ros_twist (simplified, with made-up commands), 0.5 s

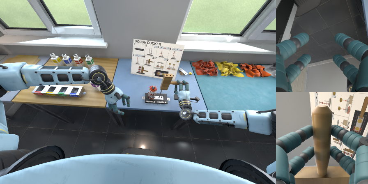R 542 -244 214, 100 0 -1, -1 0 -100, 19, tips 18 -17 131, 19 18 131, -19 18 131, -19 -17 130. L 345 100 221, -21 -37 -91, 87 -50 1, 35, tips 18 25 132, 19 -26 131, -19 -26 131, -19 26 131. Base. Camera 125 4 703, 56 4 -83, 6 -100 0

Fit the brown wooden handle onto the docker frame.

right_twist: {linear: {x: -0.001, y: 0.001, z: -0.165}, angular: {x: 0.00, y: 0.00, z: 0.00}}
right_gripper: {position: 0.004}
right_thumb: {thumb_x: 0.000, thumb_y: 0.000, thumb_z: 0.000}
right_index: {index_x: 0.000, index_y: 0.000, index_z: 0.000}
right_middle: {middle_x: 0.000, middle_y: 0.000, middle_z: 0.000}
right_ring: {ring_x: 0.000, ring_y: 0.000, ring_z: 0.000}
left_twist: {linear: {x: 0.000, y: 0.000, z: 0.000}, angular: {x: 0.00, y: 0.00, z: 0.00}}
left_gripper: {position: 0.035}
left_thumb: {thumb_x: 0.000, thumb_y: 0.000, thumb_z: 0.000}
left_index: {index_x: 0.000, index_y: 0.000, index_z: 0.000}
left_middle: {middle_x: 0.000, middle_y: 0.000, middle_z: 0.000}
left_ring: {ring_x: 0.000, ring_y: 0.000, ring_z: 0.000}
cmd_vel: {linear: {x: 0.000, y: 0.000}, angular: {z: 0.000}}
